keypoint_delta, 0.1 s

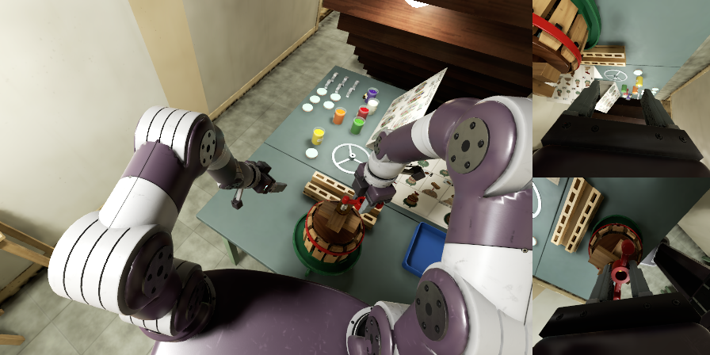R 255 603 330, 1 100 -1, 22 -1 -98, 29. L 21 675 458, 51 74 43, -66 1 75, 74. Base. Camera 969, 0 82 57, 100 0 0

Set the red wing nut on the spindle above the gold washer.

R474500515491500487504500513 L500500500 B500500500
